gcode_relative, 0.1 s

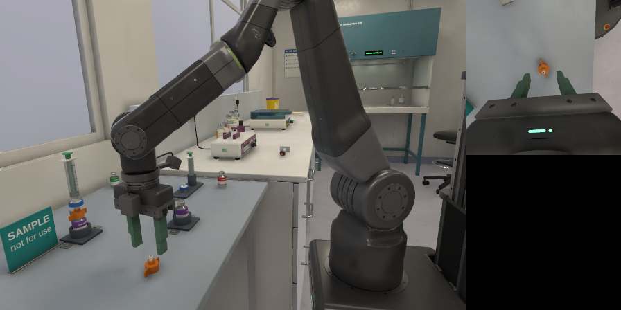R 490 131 60, 0 0 -100, -96 27 0, 54. Camera 214 603 355, 20 -95 -23, -98 -20 -4

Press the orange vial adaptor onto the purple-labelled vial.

G91 G1 X0.0 Y0.0 Z-0.9 A-0.2 B-0.1 C0.2 S54.3
